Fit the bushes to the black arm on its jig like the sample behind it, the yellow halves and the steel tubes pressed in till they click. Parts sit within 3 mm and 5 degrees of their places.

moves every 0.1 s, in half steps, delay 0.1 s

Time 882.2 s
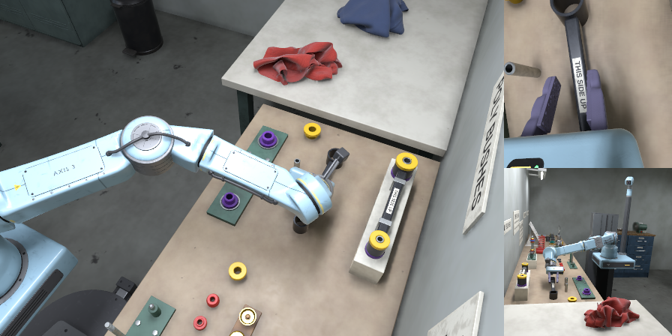C553 R539700384535568564588500452033e444647372

R496528507500500500494
R496514504
R497506503
hold
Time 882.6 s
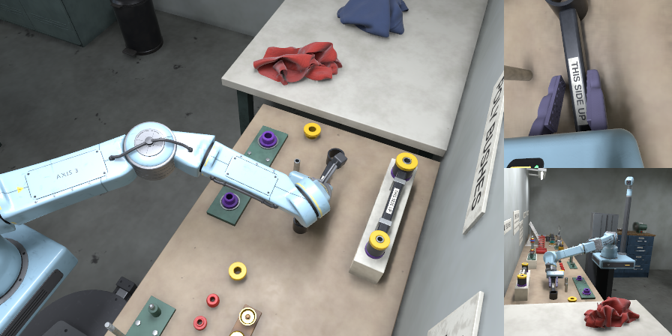C553 R539706386535568564588500452027e445651372

hold
hold
R499500499500500500473
hold
hold
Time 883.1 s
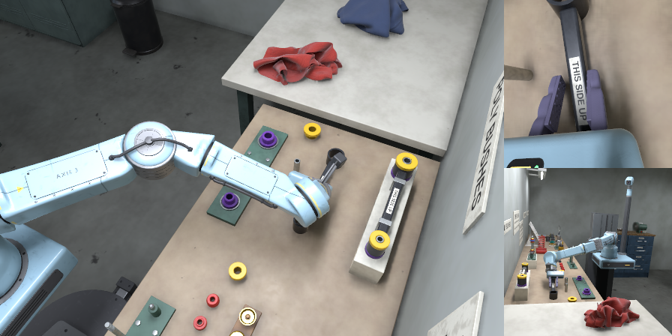C553 R539706386535568564588500452025e444650372

hold
hold
hold
hold
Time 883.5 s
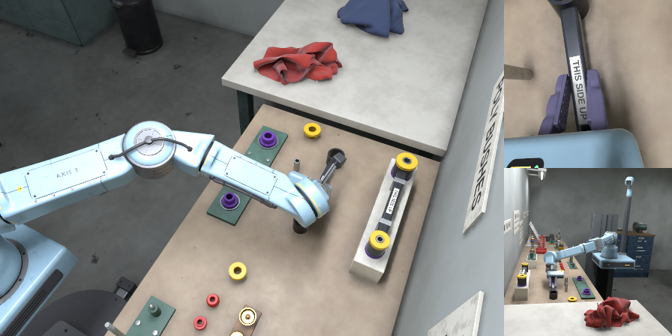C553 R539706386535568564588500452020e444650372

hold
R500482500e499500504
R497464503e496484510
R485442508e486460525
R465430512500498500500e476450543
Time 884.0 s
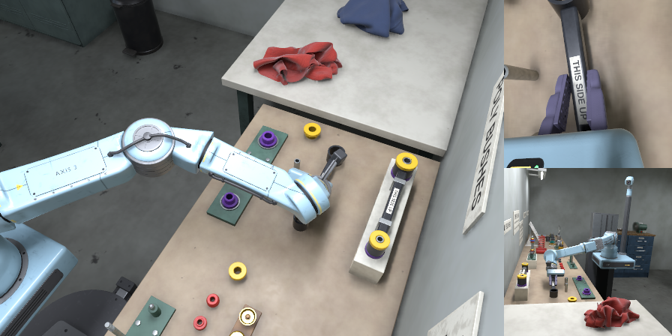C553 R538701386535569564588500452019e444650373

R440440522
R421464532
R410480538501498501500
R409488537e435466571
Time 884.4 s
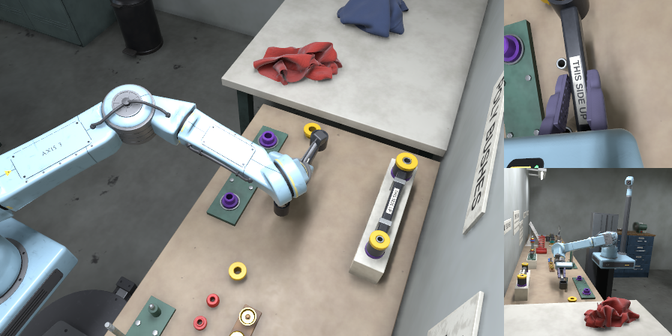C553 R525691391534568564588500453019e435639386

R409492534500498500500e433472566
R409496537500498500500e433474561
R417498533
R427504529500498500500
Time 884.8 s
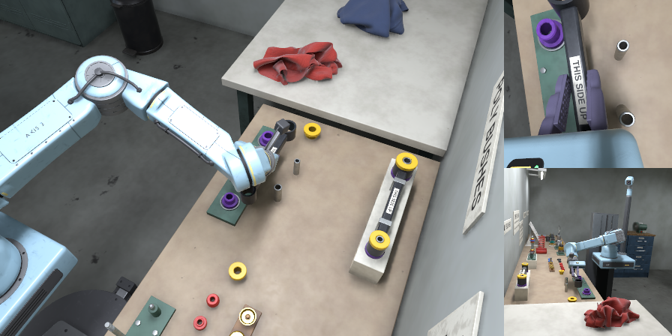C553 R506690399534568565589500454019e421632401

R445508520
R469514510
R486510504
hold
